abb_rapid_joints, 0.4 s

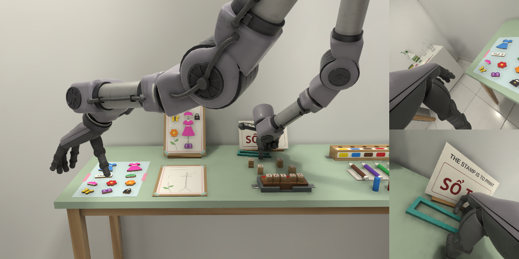R joints -3 23 48 -21 -48 107, 281 -604 -1, 0 -2 -100, -2 -100 2, 30, tips 16 15 108, 24 77 110, 5 44 74, -11 40 66, -27 38 60. L joints 30 -16 51 158 46 -166, 623 -4 150, 0 0 -100, -100 0 0, 96, tips 15 12 123, 26 -105 124, 5 -106 125, -16 -106 122, -40 -102 103. Torso joints 652. Base. Camera 96 571 477, 36 -89 -30, -93 -37 -2
T_ROB_R: MoveAbsJ [-3.0,22.9,47.6,-21.1,-47.7,107.0], vmax, fine, tool0;
T_ROB_R: g_MoveTo 29.7;
T_ROB_R: Set_thumb [15.5,15.5,108.4];
T_ROB_R: Set_index [23.6,76.8,109.8];
T_ROB_R: Set_middle [5.0,43.6,74.0];
T_ROB_R: Set_ring [-11.3,40.2,66.0];
T_ROB_R: Set_little [-27.0,37.6,59.7];
T_ROB_L: MoveAbsJ [30.3,-15.6,51.0,158.3,46.1,-166.4], vmax, fine, tool0;
T_ROB_L: g_MoveTo 96.0;
T_ROB_L: Set_thumb [15.0,12.0,123.1];
T_ROB_L: Set_index [25.9,-105.4,124.4];
T_ROB_L: Set_middle [5.0,-106.2,125.3];
T_ROB_L: Set_ring [-16.1,-106.3,121.7];
T_ROB_L: Set_little [-39.7,-102.0,103.2];
Set_torso [652.2];
Set_base [0.0,0.0,0.0];

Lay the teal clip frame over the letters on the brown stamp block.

T_ROB_R: MoveAbsJ [-2.9,22.8,47.3,-21.2,-47.5,107.1], vmax, fine, tool0;
T_ROB_R: g_MoveTo 21.8;
T_ROB_R: Set_thumb [15.6,21.6,108.3];
T_ROB_R: Set_index [23.6,71.9,109.6];
T_ROB_R: Set_middle [5.0,43.6,73.9];
T_ROB_R: Set_ring [-11.3,40.1,65.9];
T_ROB_R: Set_little [-27.0,37.6,59.8];
T_ROB_L: MoveAbsJ [30.2,-15.5,51.1,158.4,46.2,-166.5], vmax, fine, tool0;
Set_base [0.1,0.0,0.0];
